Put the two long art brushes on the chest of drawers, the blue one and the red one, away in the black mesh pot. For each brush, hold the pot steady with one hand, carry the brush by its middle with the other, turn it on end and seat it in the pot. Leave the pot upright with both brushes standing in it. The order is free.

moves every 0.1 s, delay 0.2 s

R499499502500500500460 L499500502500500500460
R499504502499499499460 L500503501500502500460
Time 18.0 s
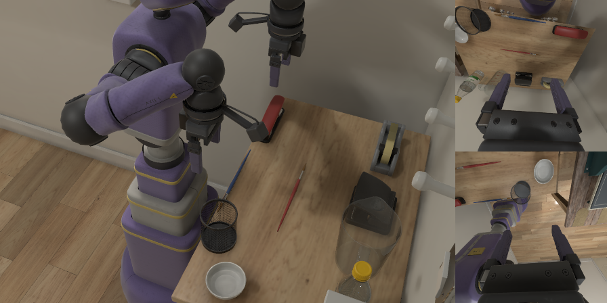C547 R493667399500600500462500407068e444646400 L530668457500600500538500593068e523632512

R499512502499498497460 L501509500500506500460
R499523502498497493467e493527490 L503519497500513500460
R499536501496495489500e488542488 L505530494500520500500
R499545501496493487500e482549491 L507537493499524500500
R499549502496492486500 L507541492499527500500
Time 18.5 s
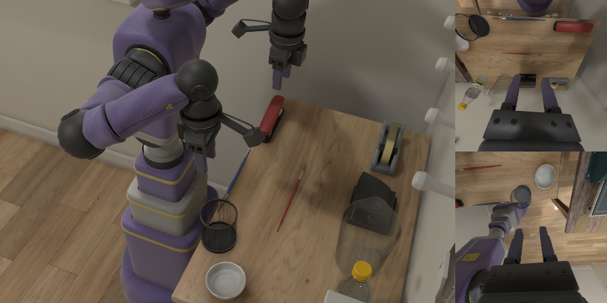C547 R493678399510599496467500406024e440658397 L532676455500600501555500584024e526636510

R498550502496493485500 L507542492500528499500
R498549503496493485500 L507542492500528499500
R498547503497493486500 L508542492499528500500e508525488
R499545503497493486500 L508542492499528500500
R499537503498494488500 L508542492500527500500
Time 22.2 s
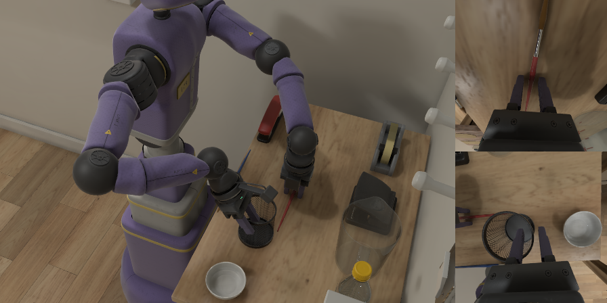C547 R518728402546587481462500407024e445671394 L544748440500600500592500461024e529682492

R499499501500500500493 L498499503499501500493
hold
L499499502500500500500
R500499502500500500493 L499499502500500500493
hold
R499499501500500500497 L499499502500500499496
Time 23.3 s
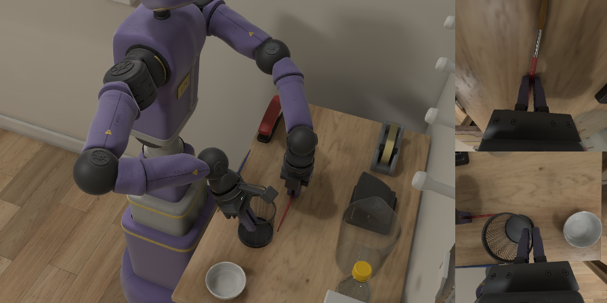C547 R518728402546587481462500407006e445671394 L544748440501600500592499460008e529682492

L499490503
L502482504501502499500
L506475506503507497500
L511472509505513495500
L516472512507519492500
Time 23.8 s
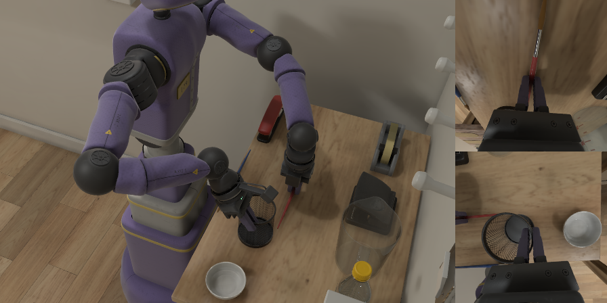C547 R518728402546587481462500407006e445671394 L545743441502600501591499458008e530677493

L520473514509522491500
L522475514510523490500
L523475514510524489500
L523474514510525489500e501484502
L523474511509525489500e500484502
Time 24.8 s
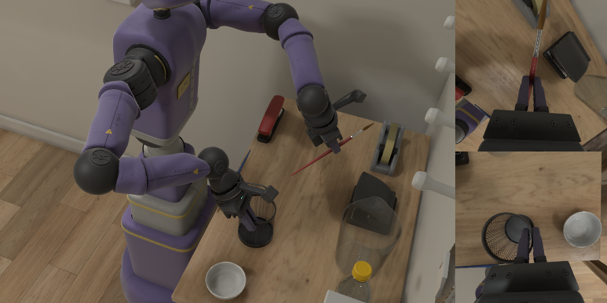C547 R518728402546587481463500407006e445671394 L569714448547588510526497403008e532659497

L517473481499524485500
L517473481499524485500
L515474480498525486500
L511476480497525486500e501495504
L501479479496524486500
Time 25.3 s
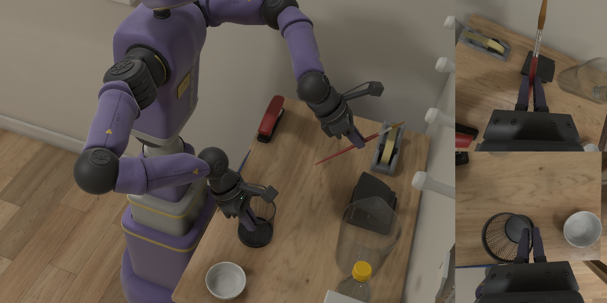C547 R518728402546587481462500407006e445671394 L579700437568572483479497402008e532654500

L488485478494524487500
L478491478492525488500
L470495478490525490500
L464496478490525491500
L462497479490525491500
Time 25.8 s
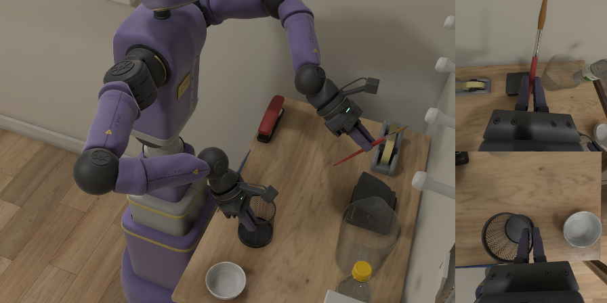C547 R517728402546587481462500407006e445671394 L575691425566551445437499423008e534652505

L458497482488525492500
L453497487487525494500
L449496491487525495500
L446496494486525496500
L445496496486524497500
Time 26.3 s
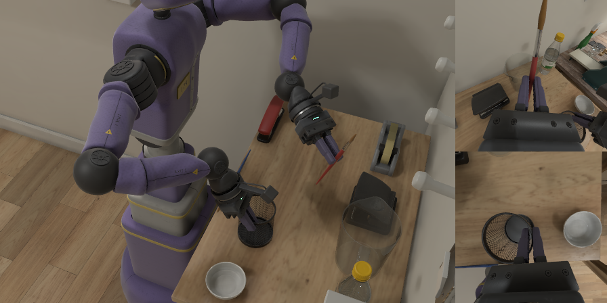C547 R518728402546587481462500407006e445671394 L552690414538527412408499460008e539662511

L448496497487523498500
L457497498489520498500
L470498500492514499500
L482498501495508500500
hold
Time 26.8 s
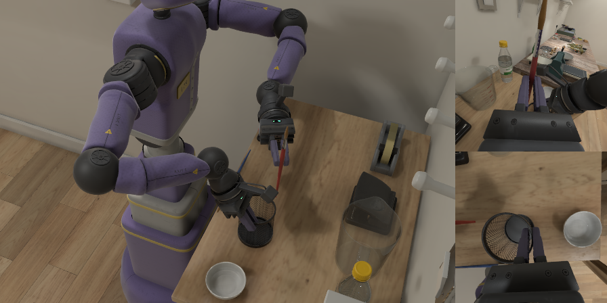C547 R517728402546587481462500407006e445671394 L526688412501505400400501499008e540678513

hold
hold
hold
L499509502
L499521502
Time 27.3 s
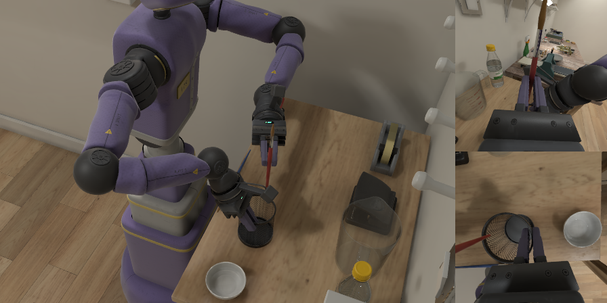C547 R518728402546587481462500407006e445671394 L524688412496502400400500504008e540680513

L499533501500500501500
L500541500500500502500
L501543499502500505500
L502541498503500509500
L503532498504501512500
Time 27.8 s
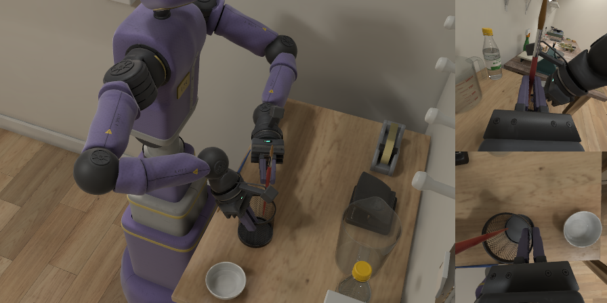C547 R518728402546587481462500407006e445671394 L524706411496503400400496504008e535698514

L505522498504501514500
L507513498504500514500
L508509498505500514500
L506505498504501511500
L504503499502501508500
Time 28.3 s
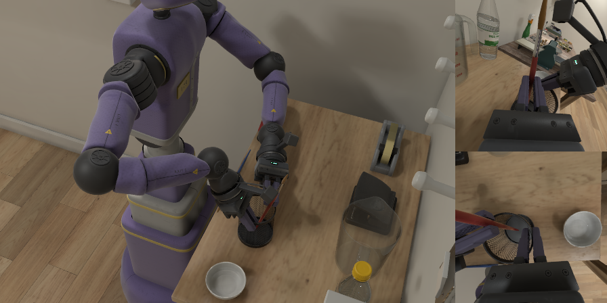C547 R518728402546587481462500407006e445671394 L527718409493509401404471504008e530705512

L502501500501500504500
hold
hold
L499500502500500500516
hold
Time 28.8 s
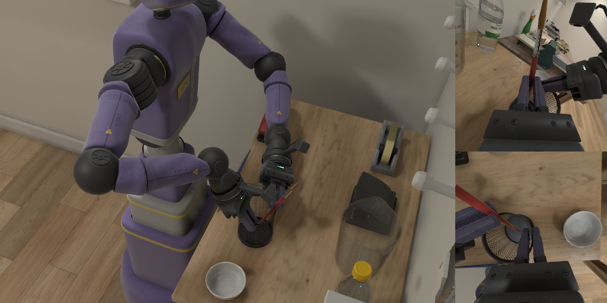C547 R517728402546587481462500407006e445671394 L529719408491511401407464504008e530704511

hold
hold
hold
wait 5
Le497504498
hold
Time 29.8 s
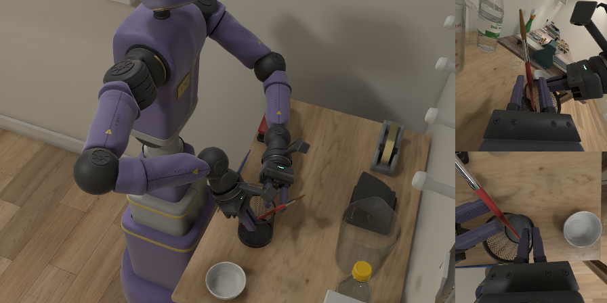C547 R518728402546587481462500407006e445671394 L529720408491511401407464504024e530704511

Le494508498
L498498501e491512499
Le487516498
L499497504e488514501
L499497510e496507506
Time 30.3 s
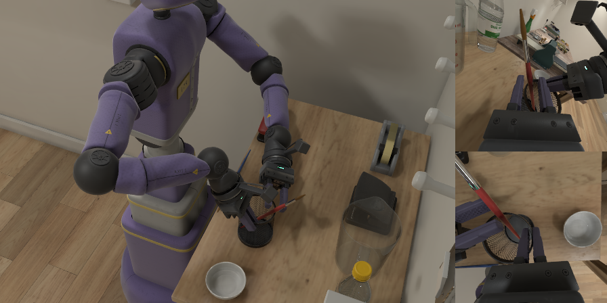C547 R518728402546587481462500407006e445671394 L529720408491511401407464504024e527709511

L499496517501500499500e506499514
L500495526504502498500
L501495534509504497500
L500497540514506496500
L500499543518508494500
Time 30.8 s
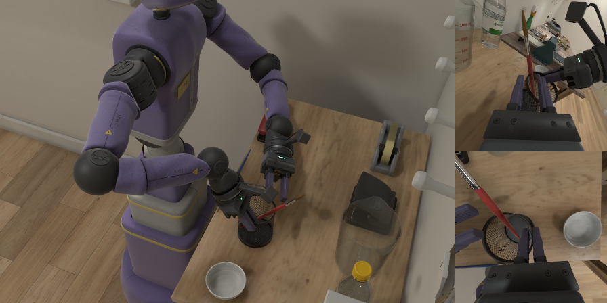C547 R518728402546587481463500407006e445671394 L530719418489518402406466504024e529710521

L501500544520510493500
L501501546522511493500
L502501547522511493500
L502501547522510492500
L502500547522510491500
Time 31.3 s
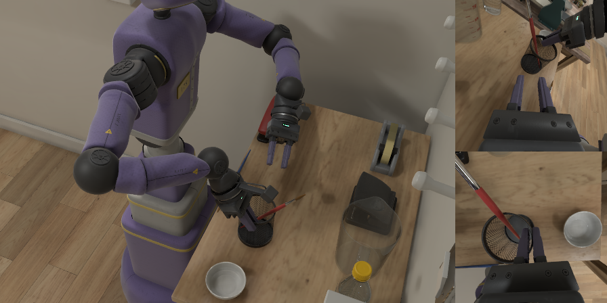C547 R518728402546587481462500407006e445671394 L532719442479555419403475508024e537697537

L499502541522511491500
L494506532522511491500
L485512517521511491500
L474518501521511490500e508489464
L468521490521510489500
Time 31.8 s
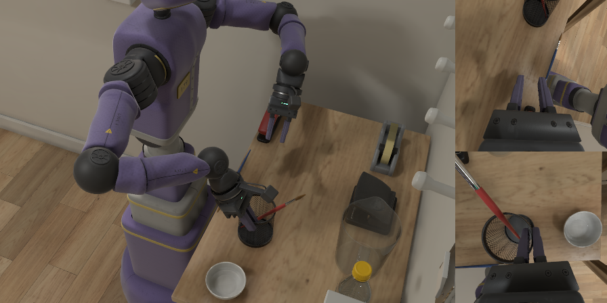C547 R518728403546587481462500407006e445671394 L530722461479585451403487519024e540687540

L466522485521510488500
L466522484520510489500
L468520485518509489500
R500499502 L473516488514507491500
L481511492509505494500
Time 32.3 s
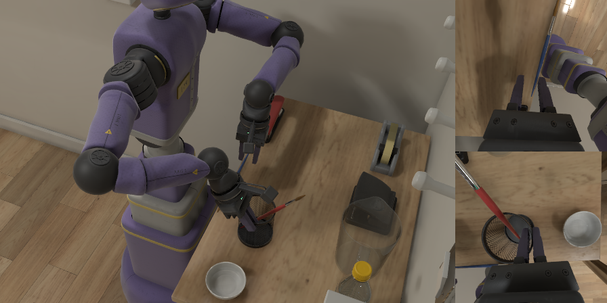C547 R517728402546587481462500407006e445671394 L513735452494599490406498533024e538685509

L489506497505503497500
L495502500502502499500
hold
hold
hold
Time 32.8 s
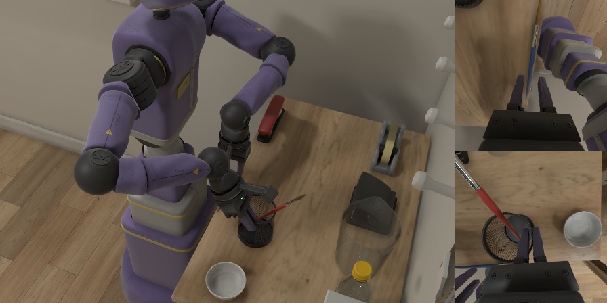C547 R518728403546587481463500407006e445671394 L507738450500600500408500539024e533685499

hold
hold
L500499501
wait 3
L499506501
L500513501
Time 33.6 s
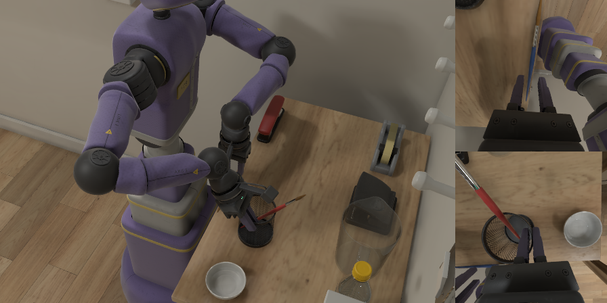C547 R518728402546587481462500407006e445671394 L508738450500600500408500539024e533685499

L500518502
L500519502
L499515501
L499509501
hold
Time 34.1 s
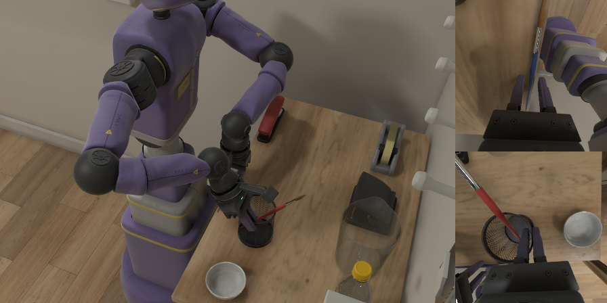C547 R518728402546587481462500407006e445671394 L508747449500600500408500538024e532690499

hold
hold
L500500502500500500493
hold
hold
L499499501500500500493
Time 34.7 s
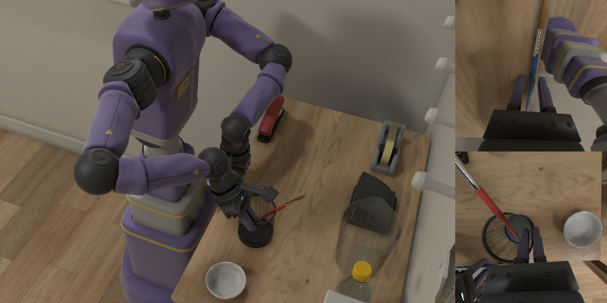C547 R518728402546587481462500407006e445671394 L508748449500600500408500539017e532690499

hold
L499499502500500500497
L499500502
hold
L499497501500500500497
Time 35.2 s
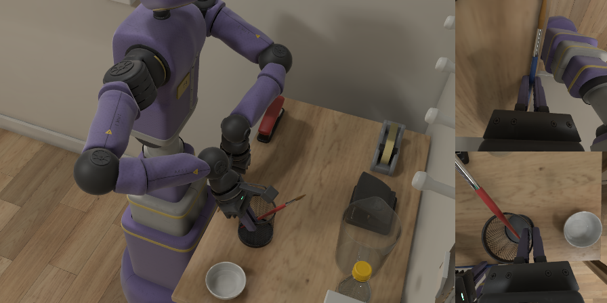C547 R518728402546587481462500407006e445671394 L508748450500600500408500539008e532690499

L499491501
L501481501497499500500
L504470500492498502500
L508461498487497505500
L512455496481496507500
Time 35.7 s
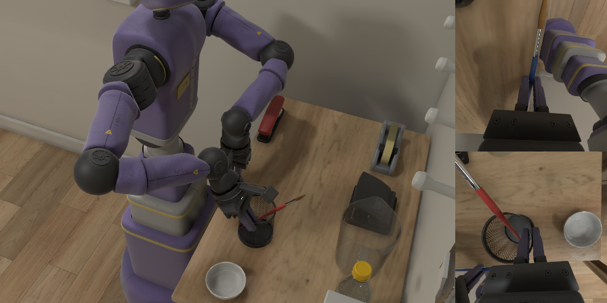C547 R518728402546587481462500407006e445671394 L509740449499600495407501537008e534686502

L515452495477495508500
L517451495475494508500
L517450495474494508500
L517449494474494508500
L516451492474494507500
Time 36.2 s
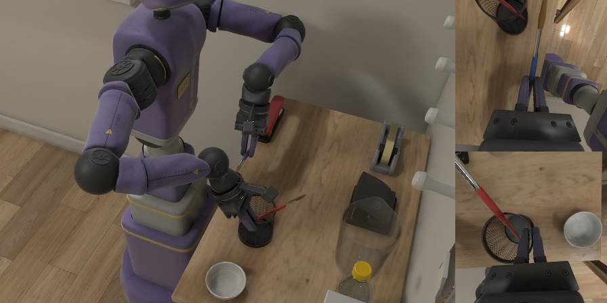C547 R518728403546587481463500407006e445671394 L517714446488588454404501528008e541681520

L515455490473494506500
L511463484473494506500
L506473475473494505500
L502482466472494504500
L499488462472494504500
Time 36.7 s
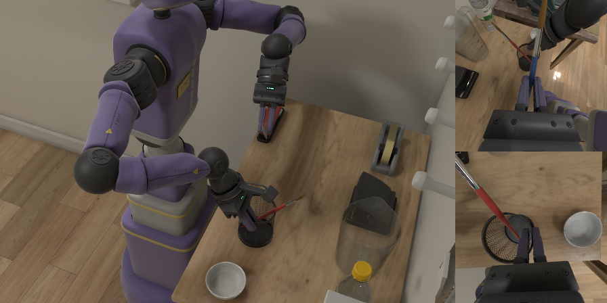C547 R518728403546587481462500407006e445671394 L524693438486554417401501517008e541685529

L498492462473494504500
L497493464474494503500
L497494471479495502500
L498496481485496501500
L499498490491497500500
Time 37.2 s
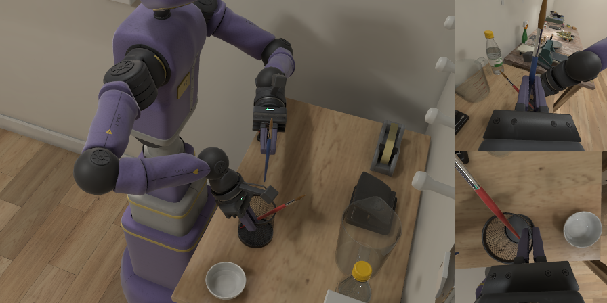C547 R518728402546587481462500407006e445671394 L523688417494510401400500506008e533703517

L499499497
hold
hold
L499509502
L499520502
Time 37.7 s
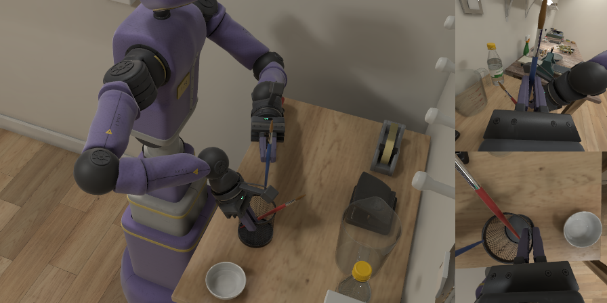C547 R518728402546587481462500407006e445671394 L523688414496502400400500504008e530707514

L499533501499500501500
L499542501500500502500
L501544501501500506500
L503541500502500510500
L505531499502500512500
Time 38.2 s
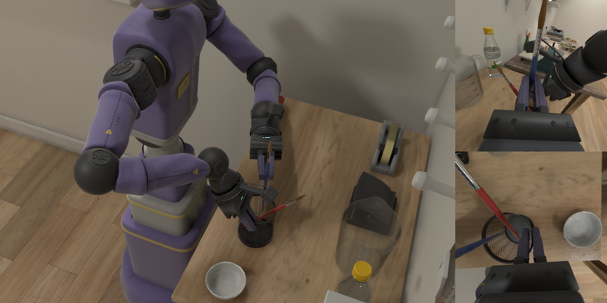C547 R518728402546587481462500407006e445671394 L524706414496502400400496504008e525714517

L506521498502501513500
L507514498503501514500
L508508499503500514500
L507505500502500511500
L504503500502500507500
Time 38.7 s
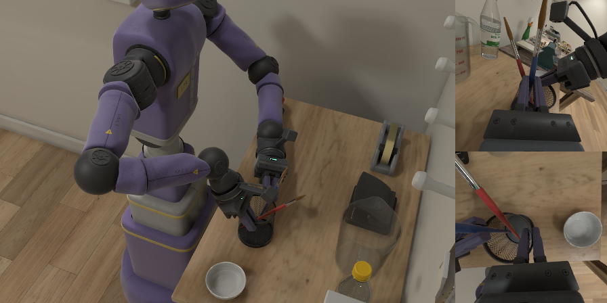C547 R518728402546587481462500407006e445671394 L528718412494505400404471504008e528710516

L502501501501500504500
hold
hold
L498500502500500499516
hold
hold
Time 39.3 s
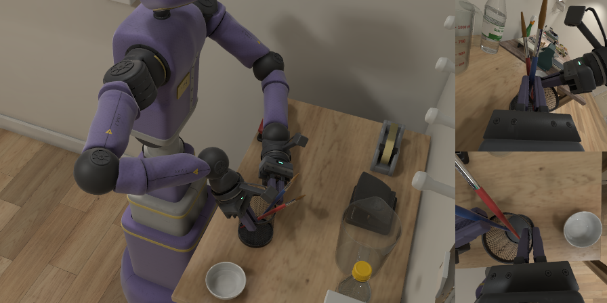C547 R518728402546587481462500407006e445671394 L529719412494506400407464504008e530707515

hold
hold
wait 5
L498498502
hold
hold
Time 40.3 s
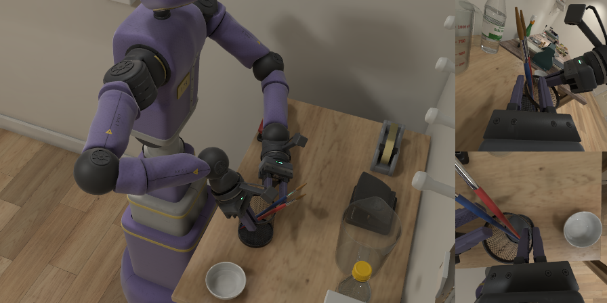C547 R518728402546587481462500407006e445671394 L529720412494506400407464504024e529708515

R499499501500500499516 L498498506
L499497511
L500494519
L500490527
L500484534
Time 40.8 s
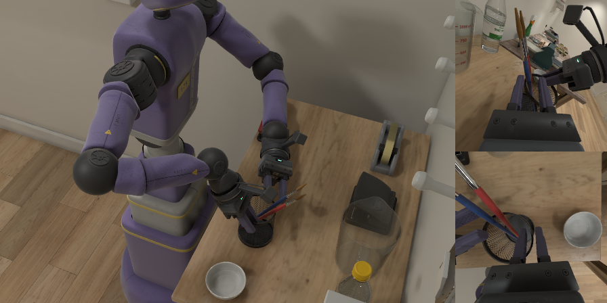C547 R518728402547586481462500407022e444671394 L529719415494506400407465504024e530709520

R499499502 L500478538
R497495502 L500476538
R495491503 L500477535
R491485504 L500482526
R487479505 L499487516
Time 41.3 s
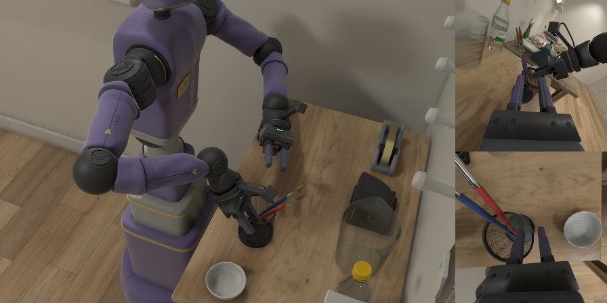C547 R517727403547586481462500407022e443671394 L530709434494506400407465503024e530707539

R482473503 L499493508
R478470501
R476471499
R477475497
R482482497
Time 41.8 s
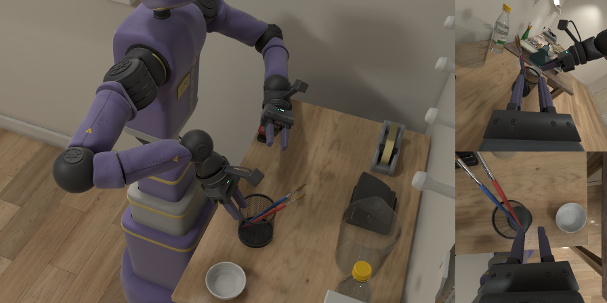C547 R508714404547586481462500407022e430675397 L531705440494506400407465504024e531705543

R488488498
R494493499
hold
hold
hold
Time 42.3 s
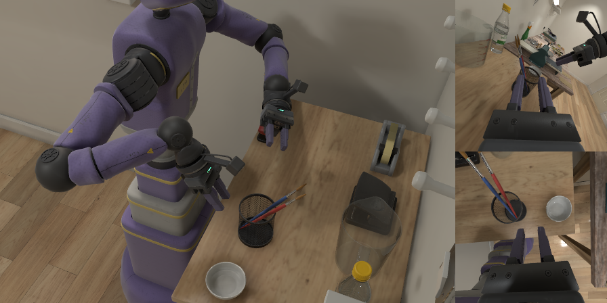C547 R501707402547586481463500407022e425677400 L531705440494506400407464504024e531705543

hold
hold
hold
hold
hold
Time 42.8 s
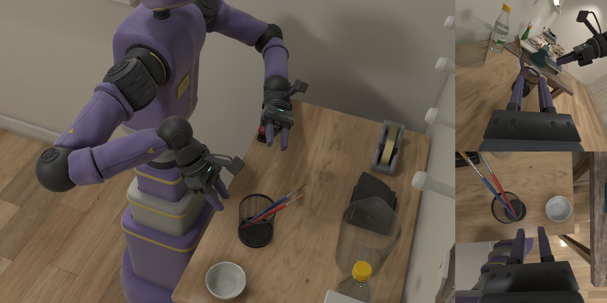C547 R501707402547586481462500407022e425677400 L531705440494506400407464504024e531705543

hold
hold
hold
hold
hold
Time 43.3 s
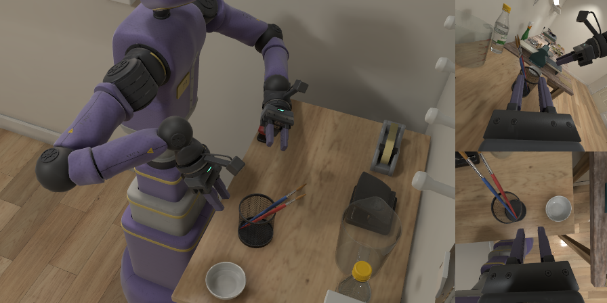C547 R501707402547586481462500407022e425677400 L531705440494506400407464504024e531705543

done
